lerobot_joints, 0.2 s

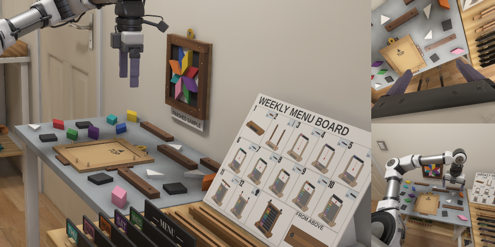R joints -37 107 73 109 69 99 104, 648 -157 279, 0 0 -100, 0 -100 0, 110. Torso joints 587. Base. Camera 295 -1666 598, 31 91 -27, 95 -31 4
{"j1.pos": -37.0, "j2.pos": 106.7, "j3.pos": 73.4, "j4.pos": 109.2, "j5.pos": 68.6, "j6.pos": 99.4, "j7.pos": 103.6, "grip.pos": 100, "t1.pos": 587.1, "forward.pos": 0.0, "left.pos": 0.0, "turn_left.pos": 0.0}

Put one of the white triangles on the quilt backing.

{"j1.pos": -39.5, "j2.pos": 106.2, "j3.pos": 73.6, "j4.pos": 107.7, "j5.pos": 70.3, "j6.pos": 99.8, "j7.pos": 106.4, "grip.pos": 68, "t1.pos": 587.1, "forward.pos": 0.0, "left.pos": 0.1, "turn_left.pos": 0.0}
